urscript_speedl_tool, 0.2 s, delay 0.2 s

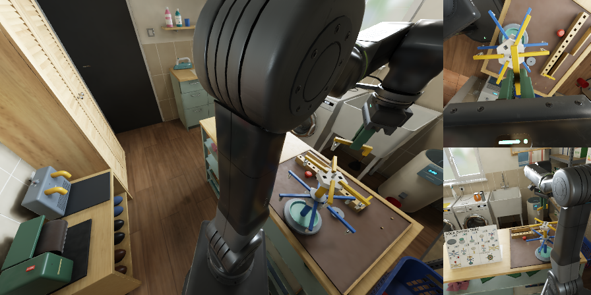R 369 277 318, 1 100 0, 51 -1 86, 9. Base. Camera 712, 0 68 74, 100 0 0

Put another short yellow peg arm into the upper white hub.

speedl(in_tool([0.087, -0.039, 0.180, 0.00, -0.02, -0.73]), a=5)
rq_move(255)
set_base([0.000, 0.000, 0.00])
